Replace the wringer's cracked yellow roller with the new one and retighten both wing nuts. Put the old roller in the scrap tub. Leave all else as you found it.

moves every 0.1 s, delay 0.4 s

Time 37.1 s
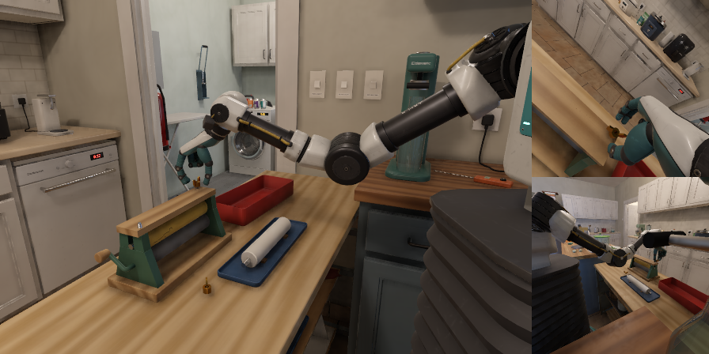C517 R452569466500600500404500527044t515517624i523576625m507577625r490540566l479539560e546547433

Rt500512500i500489500m500488500
R502499499i500489500m500488500
R502499499t500510500i500489500m500487500
R501499499t500509500i500490500m500494500
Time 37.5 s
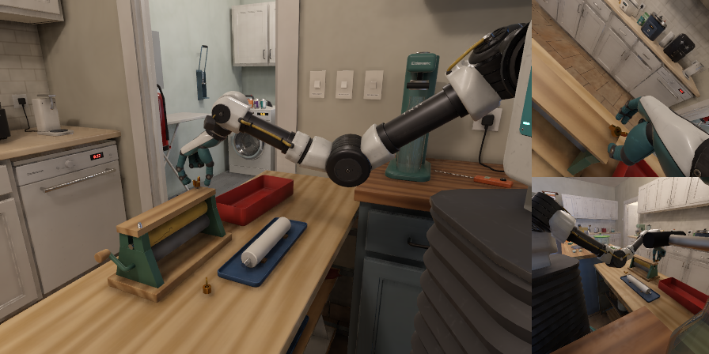C517 R453569466500600500404500527044t515517624i523576625m507577625r490540566l479539560e546547433

Rt500503500i500496500m500494499
Rt499500500i500496500
Rt500503499i500499500
Rt501510497i499497499m499496498r500500497l500500498
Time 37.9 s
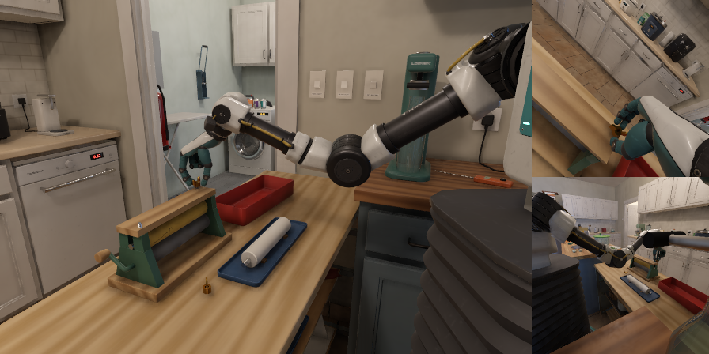C517 R453569466500600500404500527022t515528624i523566625m507565626r490540566l479539560e547547433

R502493499l501500497
R502485499t501510497i499495498m499494498r500500497
R506481500500504500500m500494498r500500497l501501497
R514486500500510500500r500500497
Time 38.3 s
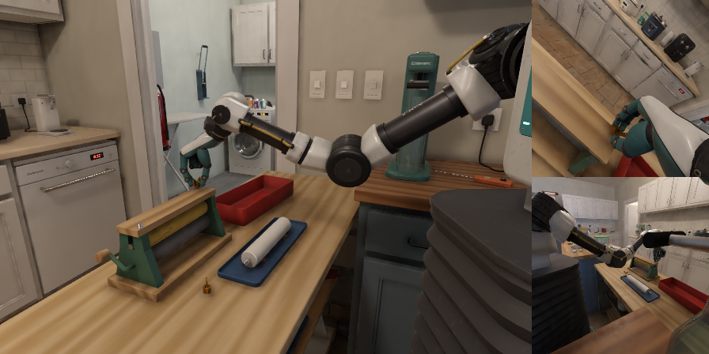C517 R453570466500600500404500527013t515531624i524559626m507559625r490540566l479539560e547547433

R522493500500515500500r500500497l500500498
R527498500501517500500t500510497r500500497l500500498
R528500501500518500500t500511497i499494499m500494498l500500498
R528502501500519500500t501513496i499493498m500493497r500501498l500501498
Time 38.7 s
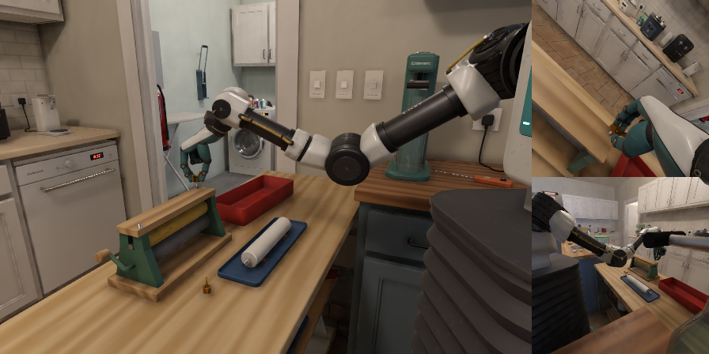C517 R453566466500600500404500527011t515533624i523559625m506559625r490540562l479539557e546546433

R527507501500519499500
R527516500500519499500m499493497l500501499
R525528500500518499500r499501499l500501499
R522540500500515500500
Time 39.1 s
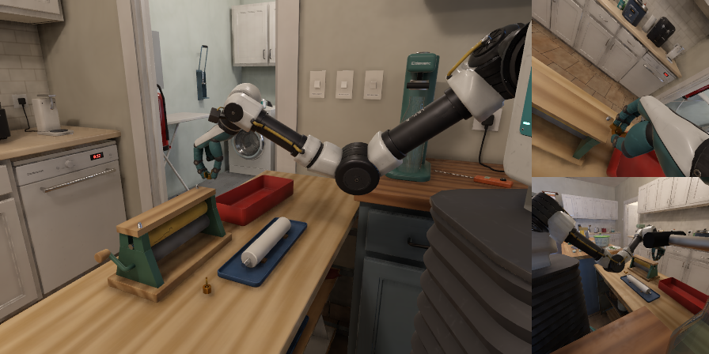C517 R461565466500600500411499546011t515533624i523559625m506558625r490540559l479540553e553553433

R518547500500512500500
R515551500500509500500r500501499
R512548500500507499500
R510544500501506500500
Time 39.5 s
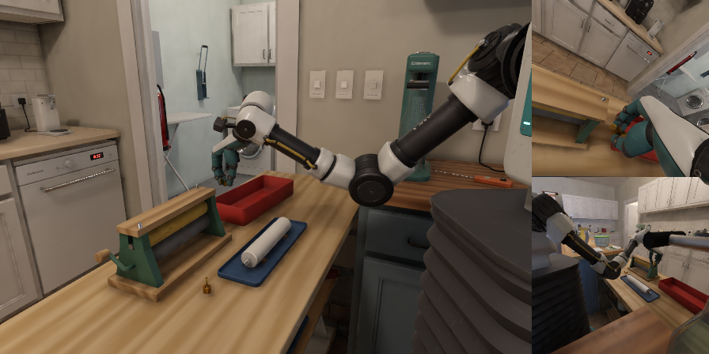C517 R473572467500600500429500570010t515533624i523559625m506558625r490541557l478541552e560560432

R507537500501505500500
R505530499
R502521499500501500500
R501516499
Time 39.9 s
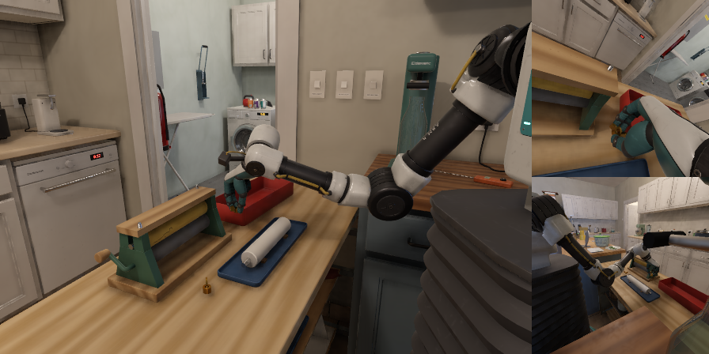C517 R479592467500600500440500580010t515533624i523559625m506558625r490542556l478541551e569567429

R501510499
hold
hold
hold
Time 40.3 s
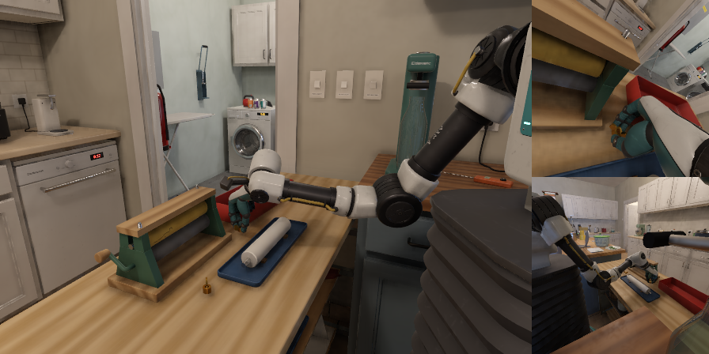C517 R481605467501600500443500582010t515533624i523559625m506558625r490542556l478541551e572569426

Rt500510497i499495498m500495498
R501497499t500503499i500498499m500498499
Rt500499500i500501500m500501500
Rt500497500i500503500m500503500
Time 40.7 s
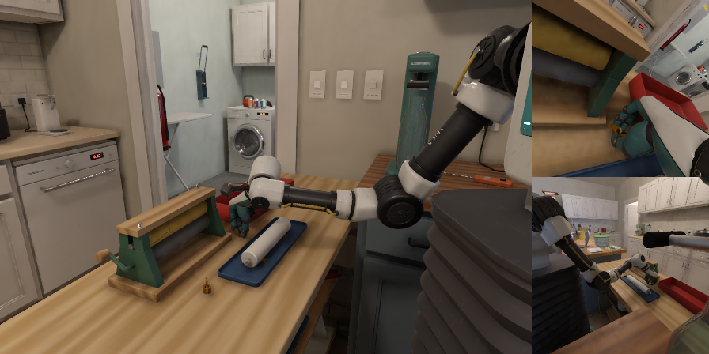C517 R481608467501600500443500582010t515533624i523559625m506558625r490542556l478541551e573569425

Rt500496500i500505500m500505500
Rt500484500i500517500m500518500r500500503l500500503
Rt500487500i500515500m500515500r500499504l500499503
Rt500492500r500500505l501498506
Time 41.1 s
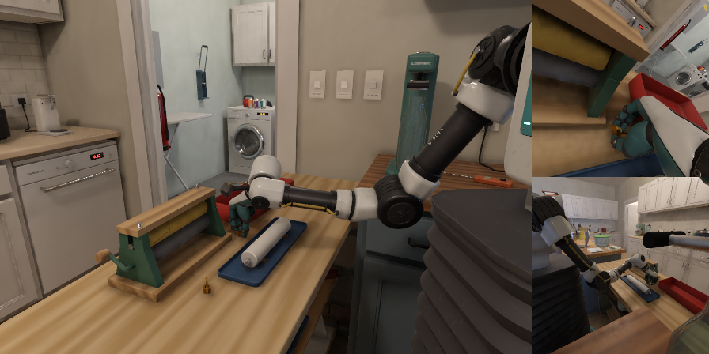C517 R481608467501600500443500582013t515531624i524560625m506559626r490542556l478541551e573569425

Ri500502500r500500504
Rr500500503l500500503
R500492499t500490500i500510500m500510500r500500502l500500502
R500482499t500485500i500515500m500515500r500500502
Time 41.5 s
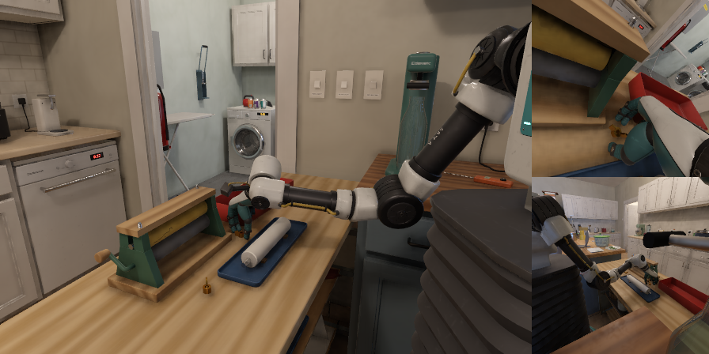C517 R481608467501600500443500582043t515518624i524575625m506575626r490542559l478540554e573569425

R501468499
R501454499r500499501l500500501
R501444499r500499501
R500440499
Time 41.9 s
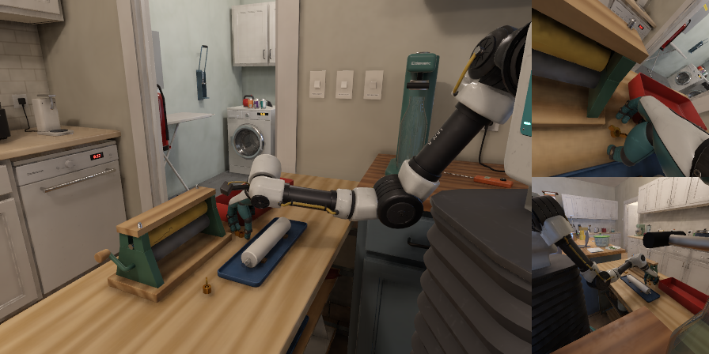C517 R481607467501600500443500582049t515515624i524579625m506579626r490542563l478540558e573569425

R496441496500499500500r500499501
R489443490500496500500
R480453481500491500500
R469467471500487500500
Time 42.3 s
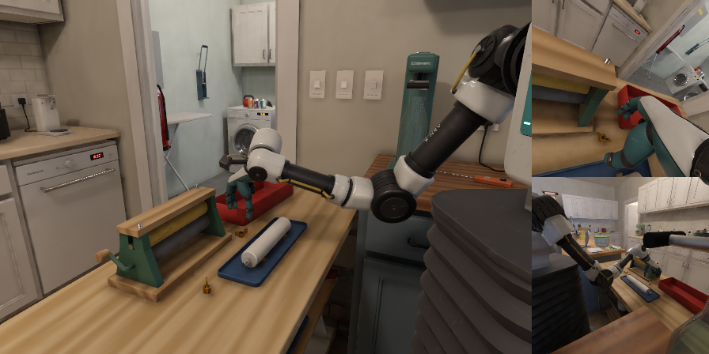C517 R481588467500600500443500582074t515502624i524591625m506591625r490541565l478539560e570567428

R461482465500484500500
R457490462500483500500
R457494462500483500500
R458495463500483501500
